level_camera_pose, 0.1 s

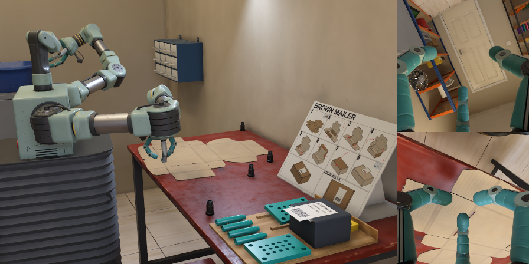R -151 544 1628, -3 100 9, -27 -10 96, 32, tips 0 -24 132, 21 12 132, -21 12 132. L -712 214 2186, -80 44 -41, 49 6 -87, 81, tips 0 49 147, 42 -24 147, -42 -24 147. Base. Camera 604, -1 26 96, 100 3 0
R462636657497600509473490596032t500500500i500500500m500500500 L322554796420544459549506413081t500500500i500500500m500500500 B500500500

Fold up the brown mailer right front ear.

Rt500500501 L332536791419515444558517420081
